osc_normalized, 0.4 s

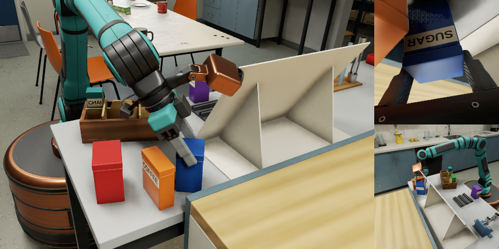R 777 -549 942, 51 13 -85, -26 97 0, 65. Base. Camera 951 -1111 1334, -27 83 -49, 94 33 3

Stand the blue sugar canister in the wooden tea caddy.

[0.002, -0.015, 0.090, 0.000, 0.000, 0.000, 0.01, 0.000, 0.000, 0.000]
